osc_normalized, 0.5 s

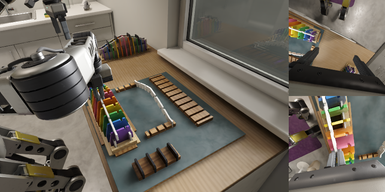R 359 -230 135, 0 -3 -100, 98 -22 0, 5. L 390 103 294, 0 0 -100, 0 100 0, 110. Base. Camera 179 -728 528, 48 63 -61, 77 -64 -5

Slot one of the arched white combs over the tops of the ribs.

[0.001, 0.002, -0.002, 0.000, 0.000, 0.000, 0.71, 0.000, 0.000, 0.000, 0.000, 0.000, 0.000, -1.00, 0.000, 0.002, 0.001]
